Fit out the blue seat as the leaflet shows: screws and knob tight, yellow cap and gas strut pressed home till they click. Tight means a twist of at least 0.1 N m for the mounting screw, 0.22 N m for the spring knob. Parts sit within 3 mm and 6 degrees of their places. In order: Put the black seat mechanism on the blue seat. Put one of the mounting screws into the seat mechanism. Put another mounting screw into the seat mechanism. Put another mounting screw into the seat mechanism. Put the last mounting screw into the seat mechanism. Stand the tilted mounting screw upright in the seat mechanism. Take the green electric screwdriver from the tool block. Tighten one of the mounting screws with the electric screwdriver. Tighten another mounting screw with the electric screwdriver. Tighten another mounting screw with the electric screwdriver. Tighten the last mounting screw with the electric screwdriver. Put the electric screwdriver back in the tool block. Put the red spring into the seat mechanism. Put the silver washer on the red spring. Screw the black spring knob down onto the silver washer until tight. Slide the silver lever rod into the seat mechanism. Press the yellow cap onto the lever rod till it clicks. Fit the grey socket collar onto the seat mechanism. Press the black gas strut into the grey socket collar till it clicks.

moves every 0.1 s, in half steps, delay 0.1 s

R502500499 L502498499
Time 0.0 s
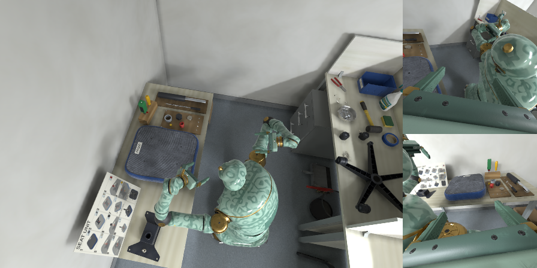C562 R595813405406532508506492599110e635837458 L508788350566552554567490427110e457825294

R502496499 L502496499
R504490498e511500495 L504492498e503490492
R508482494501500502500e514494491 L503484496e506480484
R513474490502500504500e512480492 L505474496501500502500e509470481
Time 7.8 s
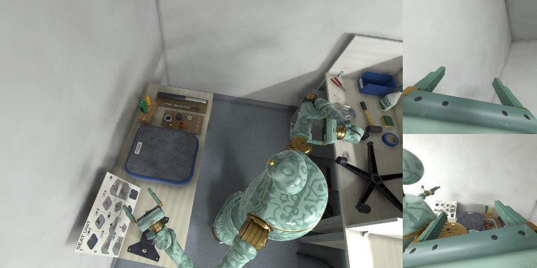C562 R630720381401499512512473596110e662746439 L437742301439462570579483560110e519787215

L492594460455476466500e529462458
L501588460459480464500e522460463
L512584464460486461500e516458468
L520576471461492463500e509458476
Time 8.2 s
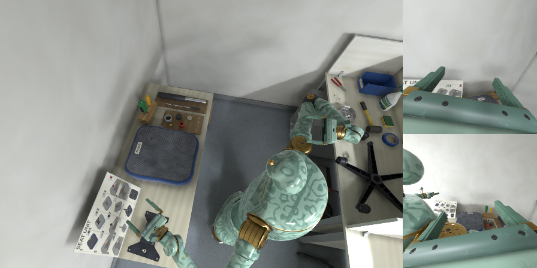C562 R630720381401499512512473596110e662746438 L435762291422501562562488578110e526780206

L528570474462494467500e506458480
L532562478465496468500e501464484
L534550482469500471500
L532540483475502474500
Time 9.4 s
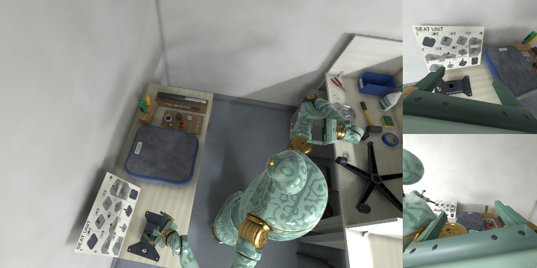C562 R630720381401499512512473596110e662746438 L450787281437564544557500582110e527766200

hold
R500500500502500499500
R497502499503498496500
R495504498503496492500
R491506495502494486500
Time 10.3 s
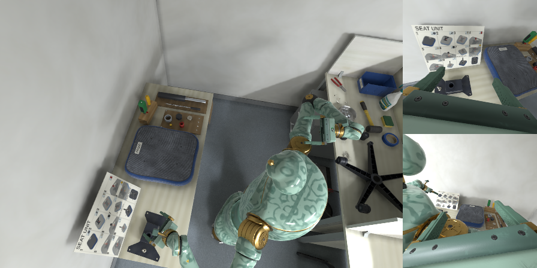C562 R627723379401516503498467594110e662747439 L450787281437564544557500582110e527766200

R487518482507474468500e496512502
R488516479504470467500e498514501
R492516477501464464500e498518501
R496514473496458464500e497516499
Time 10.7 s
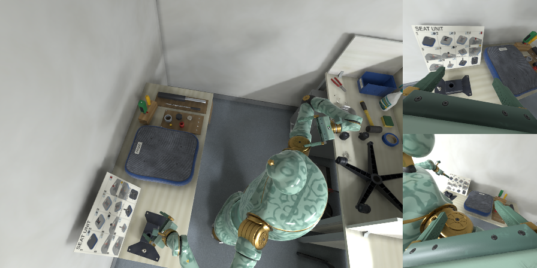C562 R624727376408537488474466590110e662749439 L450787281437564544557500582110e527766200

R499508470493454466500e495516503
R503502468487450467500e496520502
R505494469478446466500e499522498
R505482473470446468500e501520497
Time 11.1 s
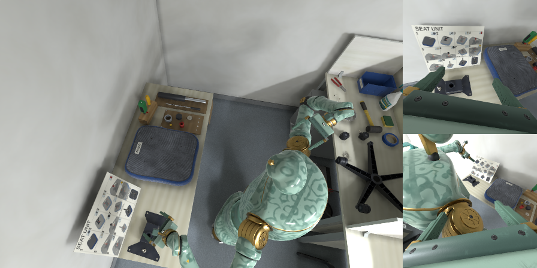C562 R624729369431558456437483576110e661753439 L450787281437564544557500582110e527766200

R501470479459446469500e503524496
R494462487451450470500e505524496
R482456500442456470500e506522493
R467450513432462468500e507524492
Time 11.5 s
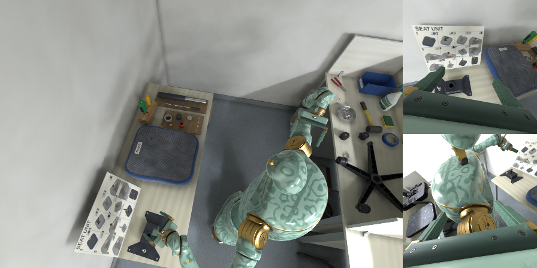C562 R624723365471551419412520544110e662757438 L450787281437564544557500582110e527766200

R450452530424470465500e511526490
R431462546419480465500e513524490
R413476560416490462500e516522488
R395496573415504460500e517522485
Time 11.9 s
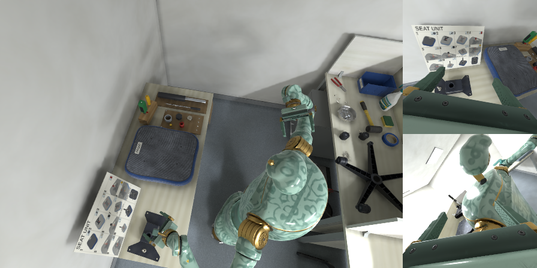C562 R611713372502492400419558494110e666763435 L450787281437564544557500582110e527766200

R376520584416522462500e521522484
R357546596422548466500e525518482
R351566601444574471500e525514482
R363570599473588475500e519510484
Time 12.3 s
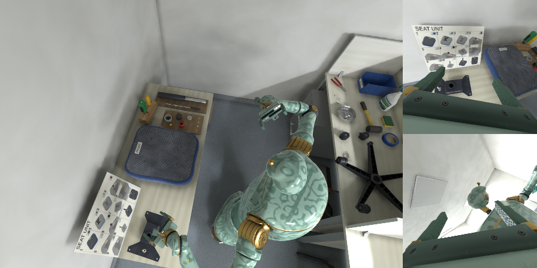C562 R587717389479443421431566471110e669766433 L450787281437564544557500582110e527766200

R388560595499590478500e518504487
R409550593516586477500e515502489
R426548597524580476500e511504490
R445548599529574473500e511504490
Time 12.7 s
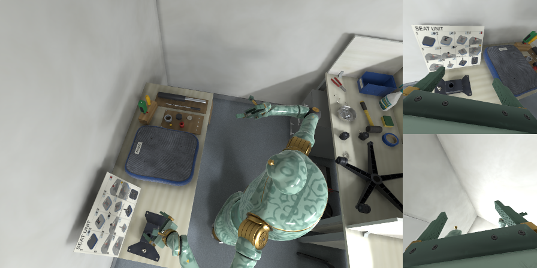C562 R561731410428446457436576511110e673767430 L450787281437564544557500582110e527766200

R458552599534568469500e512500492
R474556596534562464500e512498492
R488558592532554461500
R499562587532548456500
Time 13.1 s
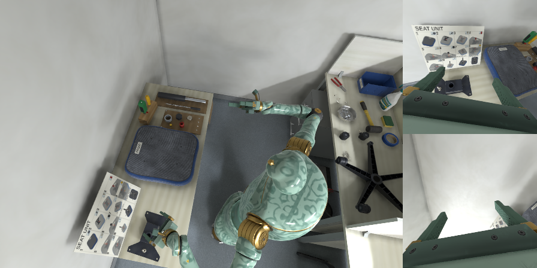C562 R551744431404472491472579554110e675767428 L450787281437564544557500582110e527766200

R511562581532542456500e507502492
R522562571532534454500e509504491
R531560563528528452500e506502493
R537560556525522451500e506500495
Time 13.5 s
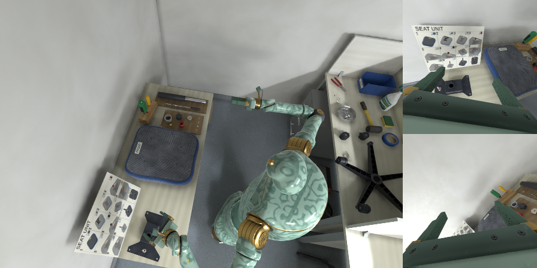C562 R553762450403509521522562575110e678767426 L450787281437564544557500582110e527766200

R539556546523516454500e506498495
R542552538519512456500e505498496
R544546532517510457500e505496497
R546544527516506459500e507494497
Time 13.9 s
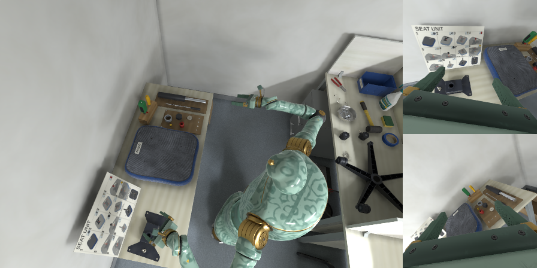C562 R561773459412533534546540580110e679767425 L450787281437564544557500582110e527766200

R543538522513504463500e505494497
R541532516511502466500e505494497
R536526512508500470500e504496498
R531522510508500474500e502498499
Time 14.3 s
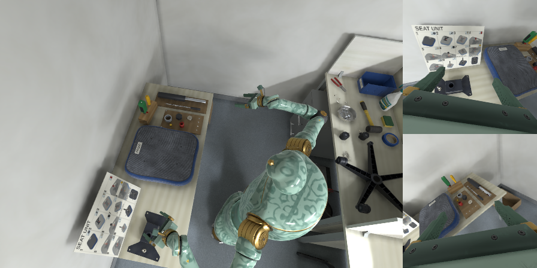C562 R571782464427554541556514581110e681766424 L450787281437564544557500582110e527766200

R528518507506500480500
R522514505503498483500
R517510503503498488500
R510504502503500492500
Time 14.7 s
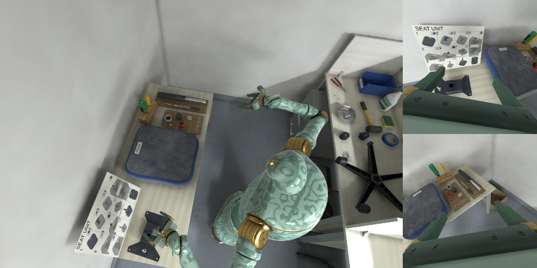C562 R577786466435563543557502582110e681766424 L450787281437564544557500582110e527766200

hold
R500500500
hold
hold
hold
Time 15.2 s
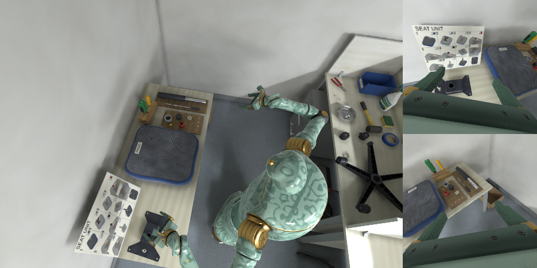C562 R578787466437564544557500582110e681765424 L450787281437564544557500582110e527766200

B501499502
B504496506
B508492511
B513489516
B517485522
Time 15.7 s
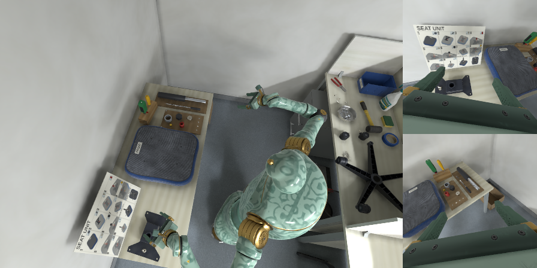C562 R575786468436564543556500583110e679765428 L450787280436564543555500583110e528766201

B521482527
B524479531
B527476535
B530474538
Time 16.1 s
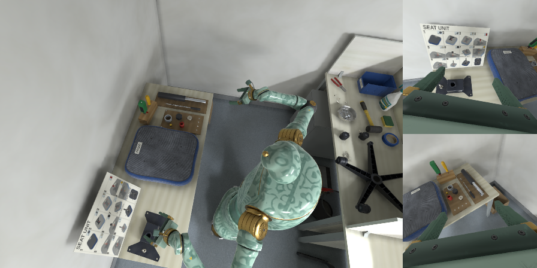C562 R559787476433564538549500587110e666765444 L450787280433564537549500587110e534766207

B532473541
B534471543
B535470545
B535470545
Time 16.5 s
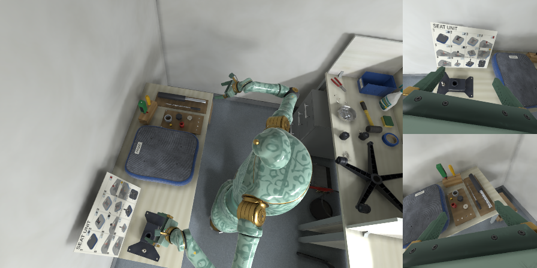C562 R534787487429564529537500593110e644765469 L450787278429564529537500593110e542766216

B536470546
B535471544
B534471543
B532472541
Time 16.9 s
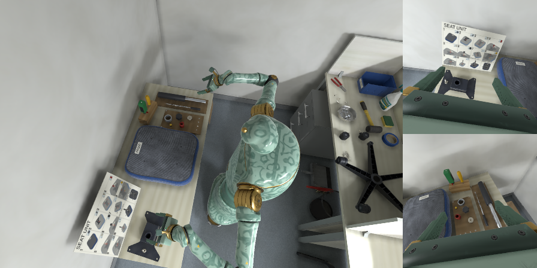C562 R500787496425564517523500597110e608765497 L450787277425564517522500597110e552766231

B530474539
B528476536
B525479532
B521482528
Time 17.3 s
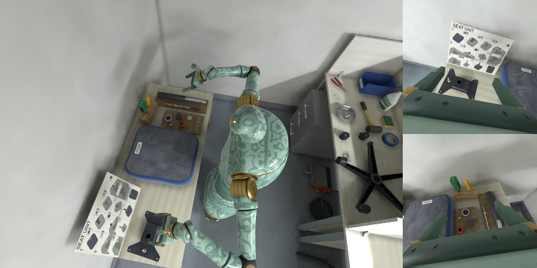C562 R475787499424564509511500599110e583765512 L450787275424564509511500599110e557766241

B517485523
B513488517
B509491512
B505495507
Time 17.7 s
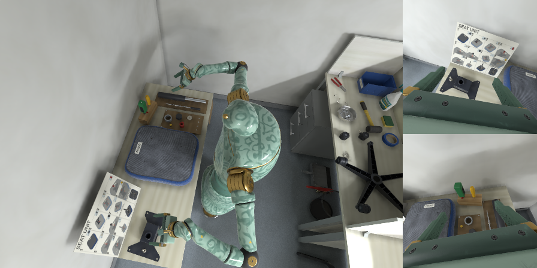C562 R461787499423564504505500600110e570765518 L451787274423564504505500600110e559766246

hold
hold
hold
hold
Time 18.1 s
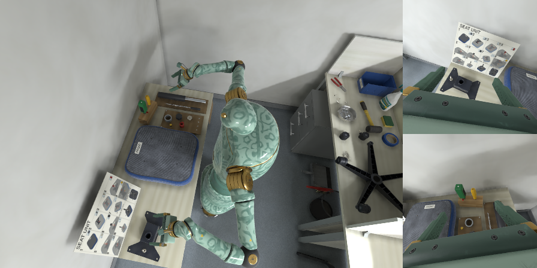C562 R459787499423564503504500600110e569765519 L451787274423564503504500600110e559766247

hold
R508532470501490497500 L490540507502480495500
R516564440502480495500 L481582511505458487500
R518576430501476493500 L476596515505452487500
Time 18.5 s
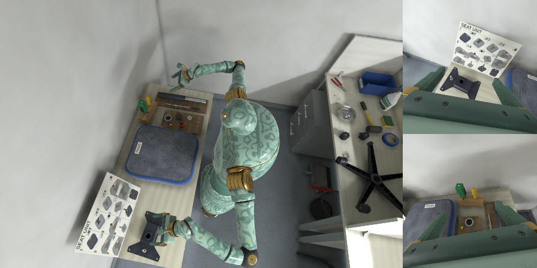C562 R460790496424565501501500600110e569766519 L450790275424566499498499600110e557764246

R518578430501476493500 L478594515504450489500
R520578429500476496500 L483594515502450490500e339374533
R520576429500474496500 L483594517503450492500e325410569
R518574430500474496500 L483596519502448495500e327448592
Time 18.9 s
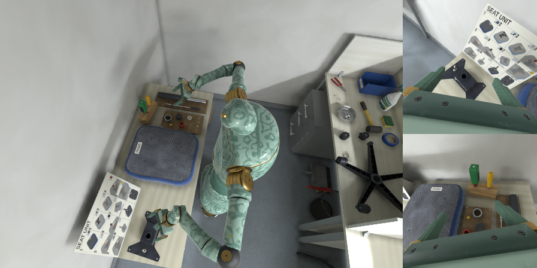C562 R465809479428568487481499598110e568766519 L445814277437572470457500590110e519736252

R516574431500476496460 L483592517499450498500e341478610
R518566439500478496460e466500503 L485580516497456499500e374504608
R517556448499480498460e483530492 L492568515497462499500e392500623
R515546456499484498460 L498544510498474501500e419486611
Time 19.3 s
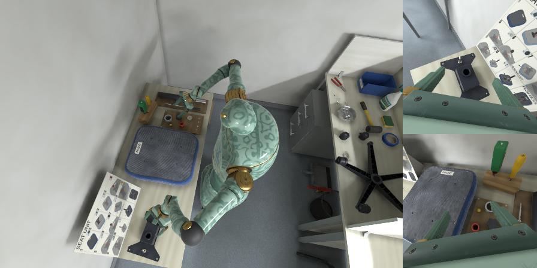C562 R468823466433570476465499594077e562765520 L441831279451572451431501572110e495735270

R507526477499492498460 L498514505498488501500e464488559
R501506493500498500489 Le492494515
hold
R502498499
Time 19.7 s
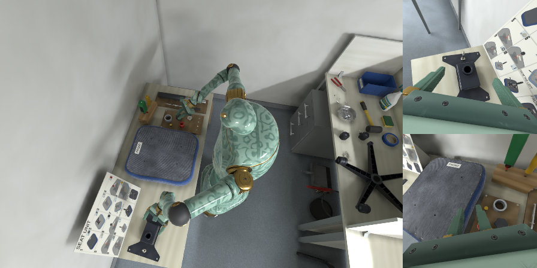C562 R470829460435571471459500591028e561772518 L440836281456571445422501563110e485733285

hold
hold
hold
hold
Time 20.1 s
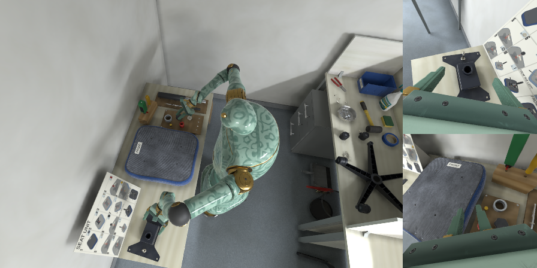C562 R470829460435571471459500591028e561772518 L440836281456571445422502563110e485733285

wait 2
L499496494
L499490483499500503500
L497482470497500504500
L498476457497500504500
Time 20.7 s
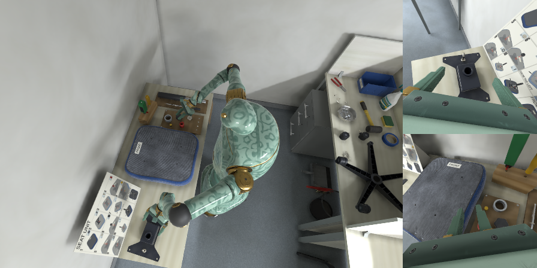C562 R470829460435571471459500591028e561772518 L440835278456570444422501563110e486732283

L501468446496500506500e531486459
L505464436494500507500e541484450
L508462428493500508500e546488448
L513460423493502508500e558490440
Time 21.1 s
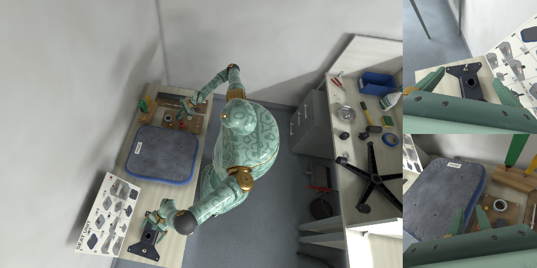C562 R470829460435571471459500591028e561772518 L441828266453567442422500563110e495728273

L522460424494502507500e568492437
L530466427495500509500e578498435
L534474431496502511500e583510437
L539484442496502511500e590524438
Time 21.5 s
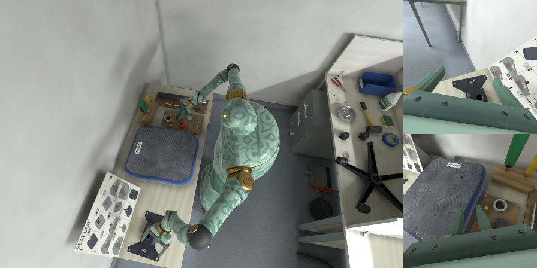C562 R470829460435571471459500591028e561772518 L445821252449562440423498564110e507727262

L542494452500502513500e596540442
L541504456500498520500e593554450
L542516458500492529500e593572459
L545526464503488539500e590594467
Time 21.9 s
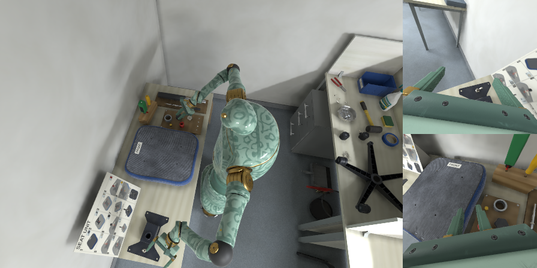C562 R470829460435571471459500591028e561772518 L454820241442556441424491565110e528735249

L541534483505488544500e585606482
L536530501504484547500e576614497
L533518509502474546500e565624512
L528500509498462543500e548626526
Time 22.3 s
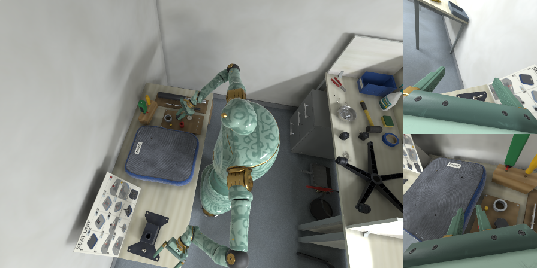C562 R470829459435571471459500591028e561772518 L464828237434536434425462555110e549764246

L533498504497452537500e532626540
L528514509499450521500e509622551
L508540516505458496500e479604554
L484554527510470475500e452576549
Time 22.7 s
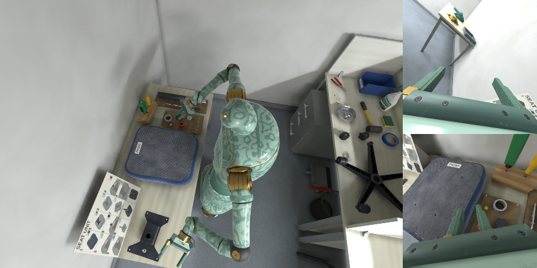C562 R470829460435571471459500591028e561772518 L469829240450523416422446532110e553784253

L468556539515482466500e436554543
L455546550517492466500e431540541
L448534558518498467500e428530540
L444524564516502468500e426520539
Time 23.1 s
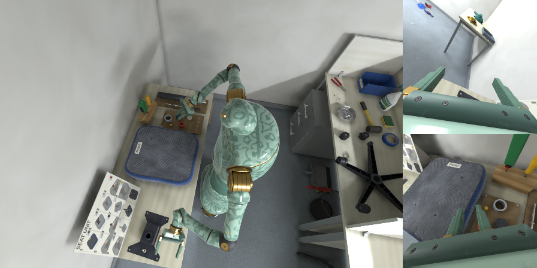C562 R470829460435571471459500591028e561772518 L462840248470540413408463515110e540798263

L443514567515506471500e427512538
L445502566514508474500e433504536
L447494562511510477500e437498531
L452488558509512481500e443494529
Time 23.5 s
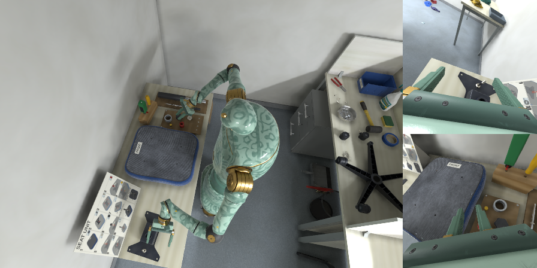C562 R470829460435571471459500591028e561772518 L448843265479556420402485516110e521801274

L458486551508512483500e452492525
L461484545507510486500e458490524
L469484537506510489500e465490519
L476486529503508492500e474490515
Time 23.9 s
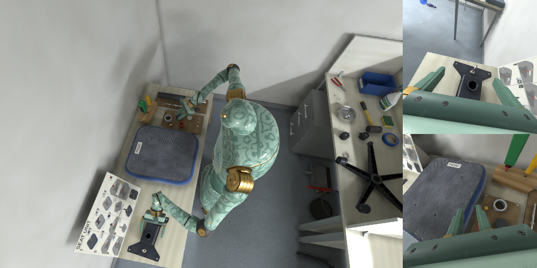C562 R470829460435571471459500591028e561772518 L439840274480562424403496523110e513799278

L484490518502506495500e483492510
L492492511e489494505
hold
L500500500
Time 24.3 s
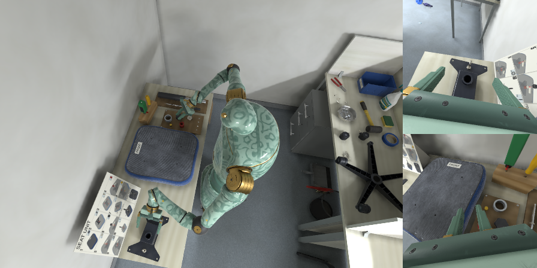C562 R470829460435571471459500591028e561772518 L435838279479564426404500527110e508797281

hold
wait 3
L504538509
L508576516499500498500
L506590517
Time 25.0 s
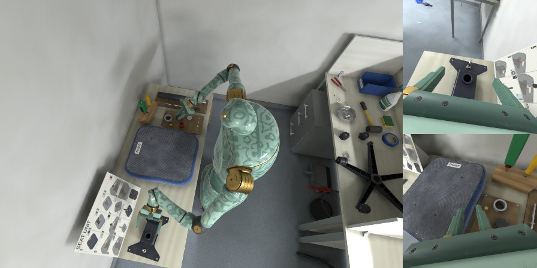C562 R470829460435571471459500591028e561772518 L435841280479564426404500527110e508798282

L505588511
L500580491
L494564474
L494536478
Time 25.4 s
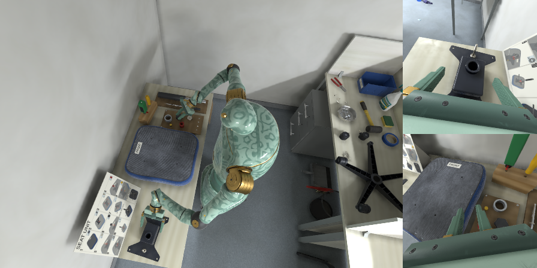C562 R470829460435571471459500591028e561772518 L436862280480563425404501527110e507802288

hold
hold
hold
L493526486502502499500
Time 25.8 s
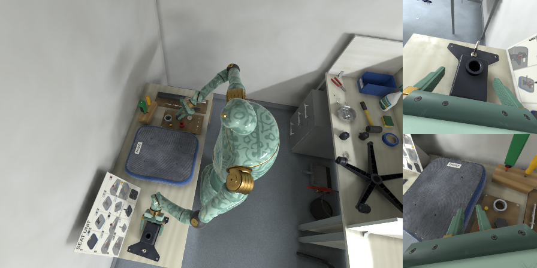C562 R470829460435571471459500591028e561772518 L435865278479564426404501527110e506802288

L485550472
L485550472500502500500
L488540479
L494520487
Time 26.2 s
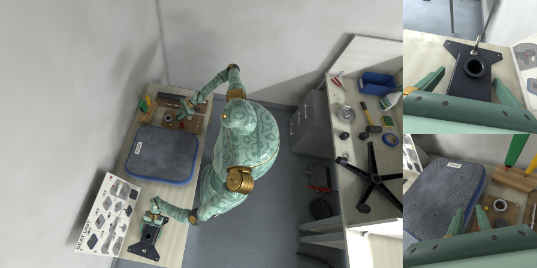C562 R470829460435571471459500591028e561772518 L433874273479564426404501528110e503802294

L498506496
hold
hold
L500500500500500500460
L502500499500500500460
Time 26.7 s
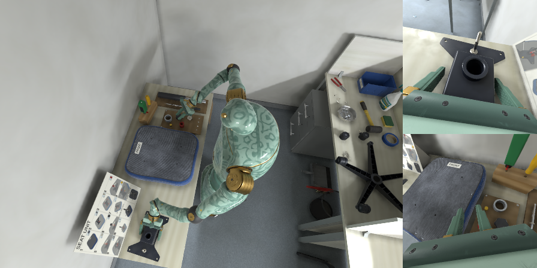C562 R470829460435571471459500591028e561772518 L432875272479564426404501528110e503802294

L500498500500500500460
L502498499500500500460
L502498499500500500490
L502498499500500500490
L502498499500500500490
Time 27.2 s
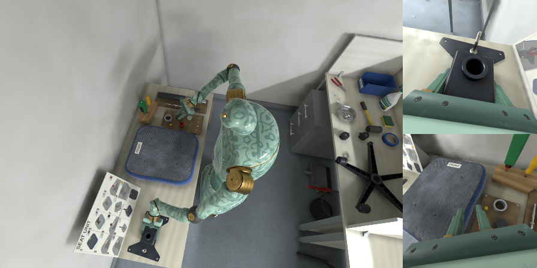C562 R470829460435571471459500591028e561772518 L432876272478564426404501529080e503802294

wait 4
L500460500
L501424506500502500500
L499416540498514501500e516484453
L502434581498528501500
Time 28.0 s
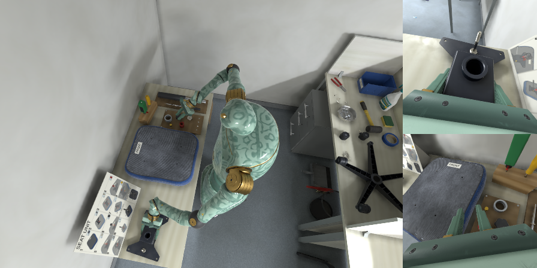C562 R469829459436571471459500591028e561772518 L432867273478565427405501530080e505800289

L500446599498532501500
L502444603498532501500
L504444602499534503500
L504448602499534503500
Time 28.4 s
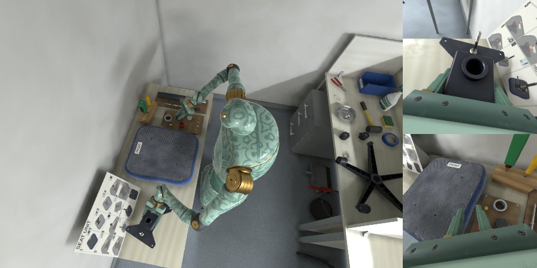C562 R470829459436571471459500591028e561772518 L433856295461565434415502552080e508801285

L503452605498534501500
L503456611501536502500
L505464610501536502500e486502522
L507470609499534503500e481502531
